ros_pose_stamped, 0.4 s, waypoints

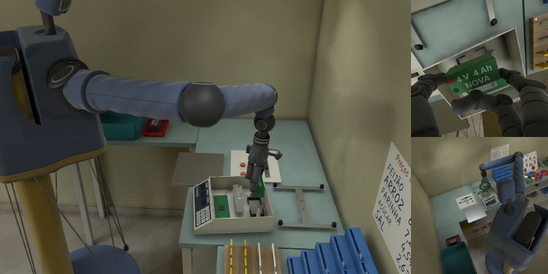R 640 -538 148, -10 1 -99, -78 -63 7, 64, tips 0 -76 171, 15 47 181, -15 -26 119. Base. Camera -79 -1553 1048, 39 78 -49, 89 -45 -1
pose: {position: {x: 0.6395, y: -0.5376, z: 0.1485}, orientation: {x: 0.900, y: -0.432, z: -0.048, w: 0.018}}
gripper: {position: 0.0637}
thumb: {thumb_x: 0.0000, thumb_y: -0.0757, thumb_z: 0.1707}
index: {index_x: 0.0152, index_y: 0.0467, index_z: 0.1815}
middle: {middle_x: -0.0152, middle_y: -0.0256, middle_z: 0.1193}
base: {forward: 0.0000, left: 0.0000, turn_left: 0.000}

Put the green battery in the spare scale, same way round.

pose: {position: {x: 0.6406, y: -0.5381, z: 0.1099}, orientation: {x: 0.906, y: -0.420, z: -0.054, w: 0.017}}
gripper: {position: 0.0488}
thumb: {thumb_x: 0.0000, thumb_y: -0.0592, thumb_z: 0.1719}
index: {index_x: 0.0152, index_y: 0.0169, index_z: 0.1761}
middle: {middle_x: -0.0152, middle_y: -0.0257, middle_z: 0.1191}
